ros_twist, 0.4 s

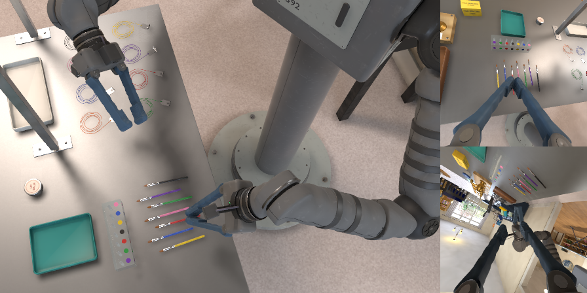R 482 -150 207, 26 88 -39, -82 -1 -57, 30. L 525 64 99, 40 -51 -76, -69 -71 12, 0. Camera 683 232 1039, -31 -23 -92, -67 74 4

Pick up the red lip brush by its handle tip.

right_twist: {linear: {x: 0.066, y: 0.071, z: -0.014}, angular: {x: -0.35, y: -0.25, z: 0.35}}
right_gripper: {position: 0.030}
left_twist: {linear: {x: 0.042, y: -0.060, z: -0.075}, angular: {x: 0.20, y: 0.14, z: 0.10}}
left_gripper: {position: 0.000}
